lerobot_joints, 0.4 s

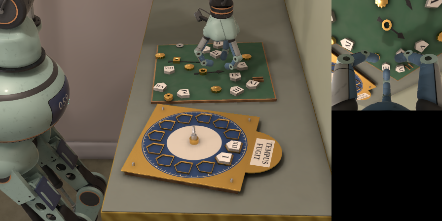R joints -9 34 94 -2 45 -8, 514 79 67, -1 0 -100, 95 31 -1, 39, tips 0 -28 132, 24 14 133, -24 14 133. Torso joints 287. Base. Camera 597 -1147 781, -16 80 -57, 99 16 -5
{"j1.pos": -8.5, "j2.pos": 34.4, "j3.pos": 94.2, "j4.pos": -1.6, "j5.pos": 45.0, "j6.pos": -8.2, "grip.pos": 27, "thumb_x.pos": 0.0, "thumb_y.pos": -27.5, "thumb_z.pos": 132.4, "index_x.pos": 23.8, "index_y.pos": 13.6, "index_z.pos": 132.5, "middle_x.pos": -23.9, "middle_y.pos": 13.6, "middle_z.pos": 132.8, "t1.pos": 287.3, "forward.pos": 0.0, "left.pos": 0.0, "turn_left.pos": 0.0}

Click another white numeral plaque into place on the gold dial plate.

{"j1.pos": -19.1, "j2.pos": 37.4, "j3.pos": 90.7, "j4.pos": -2.8, "j5.pos": 45.8, "j6.pos": 7.7, "grip.pos": 28, "thumb_x.pos": 0.0, "thumb_y.pos": -28.0, "thumb_z.pos": 133.0, "index_x.pos": 24.1, "index_y.pos": 13.6, "index_z.pos": 132.5, "middle_x.pos": -24.3, "middle_y.pos": 13.9, "middle_z.pos": 132.7, "t1.pos": 287.3, "forward.pos": -0.1, "left.pos": 0.1, "turn_left.pos": 0.0}
